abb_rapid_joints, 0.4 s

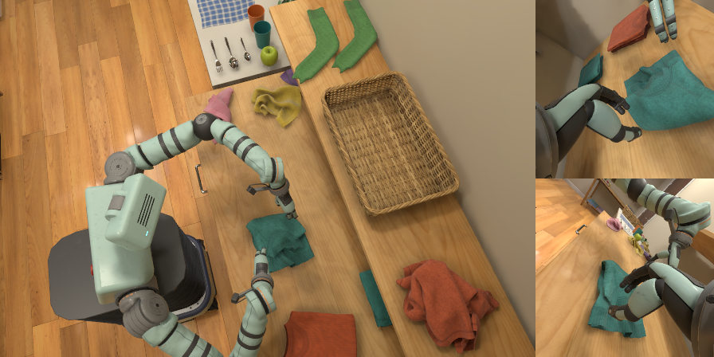R joints 56 59 -1 120 128 -102 18, 494 -177 895, 6 18 -98, 31 93 19, 36, tips 13 15 104, 18 64 105, 3 64 105. L joints 114 39 -66 76 122 -85 22, 615 -28 907, -6 13 -99, -41 90 14, 36, tips 13 -15 105, 17 -63 105, 4 -64 106. Torso joints 87. Base. Camera 498 -398 2130, 7 37 -93, 96 -28 -4
T_ROB_R: MoveAbsJ [55.5,59.2,-1.5,120.3,128.0,-101.5,17.6], vmax, fine, tool0;
T_ROB_R: g_MoveTo 35.6;
T_ROB_R: Set_thumb [12.6,15.4,104.0];
T_ROB_R: Set_index [17.6,63.6,105.0];
T_ROB_R: Set_middle [3.5,63.7,105.1];
T_ROB_L: MoveAbsJ [114.0,39.2,-66.3,75.7,121.6,-85.5,21.5], vmax, fine, tool0;
T_ROB_L: g_MoveTo 35.8;
T_ROB_L: Set_thumb [12.8,-15.1,104.7];
T_ROB_L: Set_index [17.4,-63.2,105.0];
T_ROB_L: Set_middle [3.6,-63.7,105.6];
Set_torso [87.4];
Set_base [0.0,0.0,0.0];

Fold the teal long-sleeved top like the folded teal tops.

T_ROB_R: MoveAbsJ [56.7,53.6,-3.6,113.5,133.7,-104.1,5.1], vmax, fine, tool0;
T_ROB_R: Set_thumb [12.8,15.1,104.0];
T_ROB_R: Set_index [17.6,63.8,105.1];
T_ROB_R: Set_middle [3.5,64.2,105.1];
T_ROB_L: MoveAbsJ [116.0,27.4,-66.6,57.4,124.0,-90.4,12.1], vmax, fine, tool0;
T_ROB_L: g_MoveTo 35.4;
T_ROB_L: Set_thumb [13.0,-14.9,103.9];
T_ROB_L: Set_index [17.4,-63.8,105.0];
Set_base [-0.1,0.1,0.0];
